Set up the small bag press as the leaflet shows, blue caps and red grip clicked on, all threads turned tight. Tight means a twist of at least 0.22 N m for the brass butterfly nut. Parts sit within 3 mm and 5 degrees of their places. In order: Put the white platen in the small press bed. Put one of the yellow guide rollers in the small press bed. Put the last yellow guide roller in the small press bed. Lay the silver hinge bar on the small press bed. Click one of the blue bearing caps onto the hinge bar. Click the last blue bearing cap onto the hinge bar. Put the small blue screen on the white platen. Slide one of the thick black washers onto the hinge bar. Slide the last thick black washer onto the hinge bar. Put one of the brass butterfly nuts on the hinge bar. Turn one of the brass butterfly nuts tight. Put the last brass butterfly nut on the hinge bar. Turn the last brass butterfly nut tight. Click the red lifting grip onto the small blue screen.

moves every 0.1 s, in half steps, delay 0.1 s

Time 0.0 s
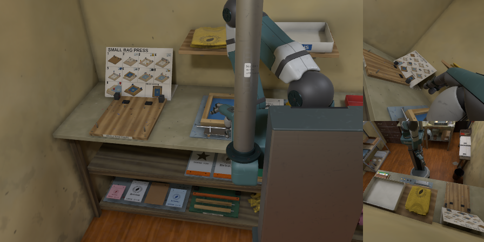C535 R523695521474588541460452578096t515488623i521606624m504606625e536579505

hold
R512502506500504500500
R533504519498510499500
R555506533496518498500
R575508543496524498500
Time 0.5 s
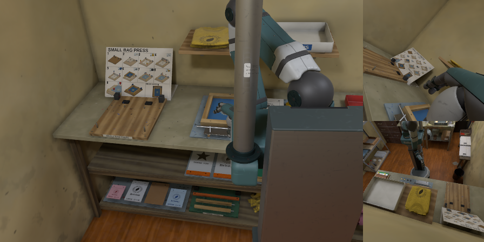C535 R527696524477588541464453581096t515488623i521606624m504606625e539580506

R587510545496528498500
R594512544496530495500
R600512543496530495500
R601512539495530497500
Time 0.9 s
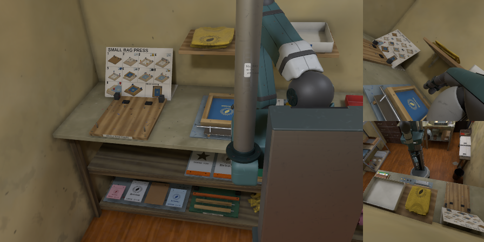C535 R545698533487590542480456588096t515488623i521606624m504606625e552579512

R603510531495530497500
R606510526495530497500
R608510518495530497500
R608512513495530497500
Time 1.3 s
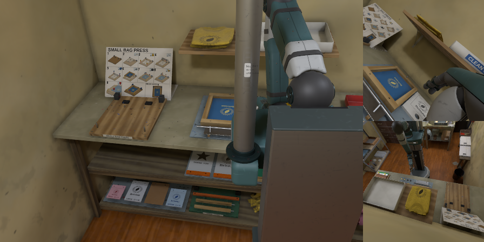C535 R566701539497592540499460592096t515488623i521606624m504606625e569579514

R608512509495530497500
R609512502494530499500
R609510493494530499500
R609510489496528498500
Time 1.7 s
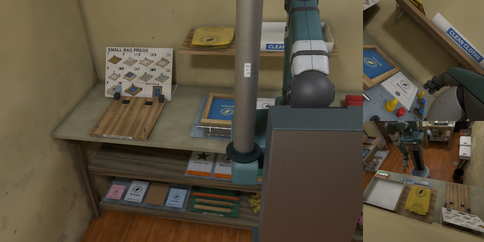C535 R589703540505593536519464591096t515488623i521606624m504606625e586578513

R605510484496528498500
R603510479496528500500
R593510476494526499500
R583508478496522500500
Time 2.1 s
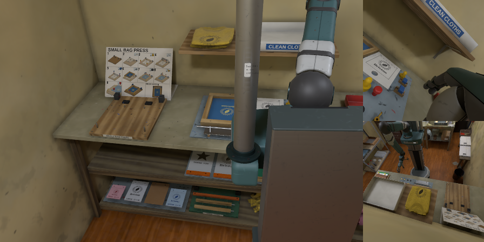C535 R610706536512594531537467587096t515488623i521606624m504606625e601579509

R569506479496518500500
R557504482496514500500
R539504486498510499500
hold
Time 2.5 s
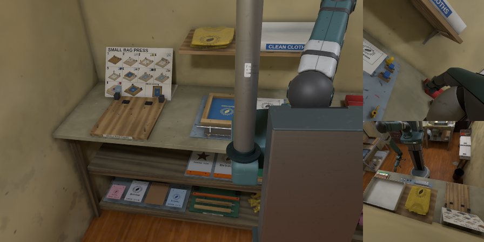C535 R623707532515595527547469583096t515488623i521606624m504606625e611578505

hold
hold
hold
B500500504
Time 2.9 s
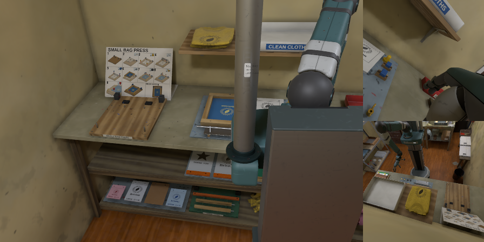C535 R624707532516595527548469582096t515488623i521606624m504606625e613579504

B500500511
B501500520
B501500527
B502500535
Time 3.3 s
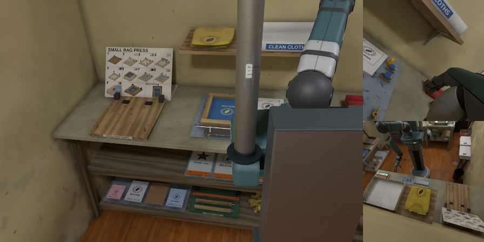C535 R620707534515595528544469584096t515488623i521606624m504606625e610579505

B502500541
B502500548
R497500501 B502500554
B502500560
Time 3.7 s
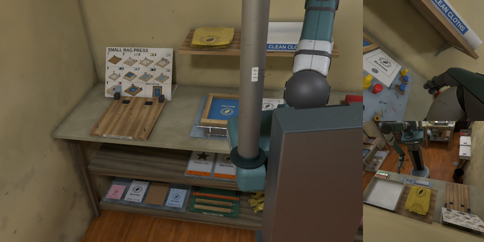C535 R606707540511595529534469589096t515488623i521606624m504606625e601579510

B502500566
B503500571
B503500575
B503500578
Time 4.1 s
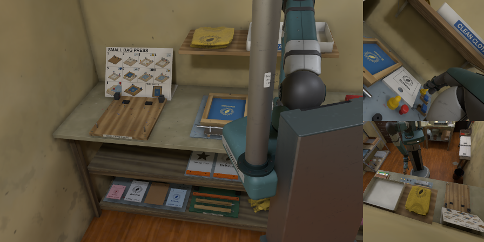C535 R582707545505595531515469594096t515488623i521606624m504606625e584579515

B503500581
R498498499500500500500 B504500584
B504500586
B503500588
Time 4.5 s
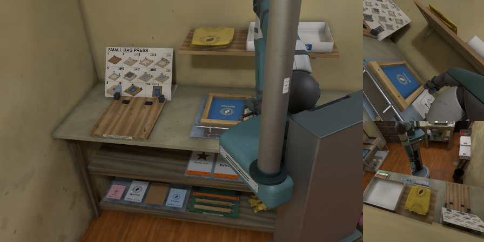C535 R553707546497595531493469595096t515488623i521606624m504606625e562579516

R500500500 B503500587
B503500587
B504500586
B504500585
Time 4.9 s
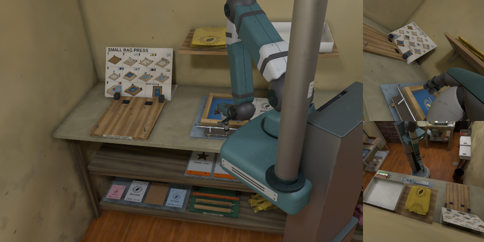C535 R522707538490595529469469590096t515488623i521606624m504606625e538578512

B503500582
B503500579
B503500575
B503500571
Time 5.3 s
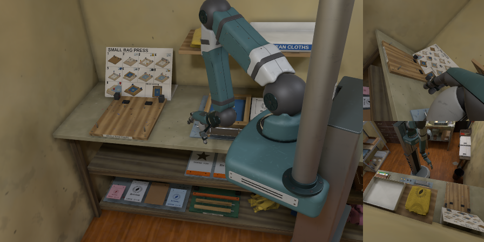C535 R496707524483595526449469580096t515488623i521606624m504606625e518579502

B503500566
R500500500 B503500560
B502500555
B502500549
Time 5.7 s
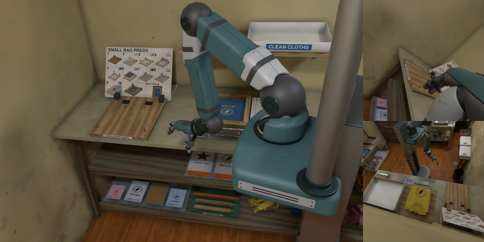C535 R479707509479595523435469569096t515488623i521606624m504606625e503579492

R502500501 B502500542
B502500534
B501500527
B501500519
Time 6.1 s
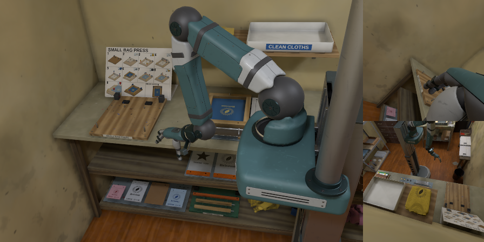C535 R469707499476595520427469561096t515488623i521606624m504606625e495579483

B500500512
R502500501 B499500505
B489500501
B474500499
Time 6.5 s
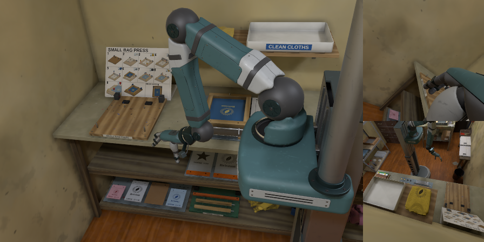C535 R467707496476595519425469559096t515488623i521606624m504606625e493579480

B459500498
B449500498
R503498499 B447500498
B452500498
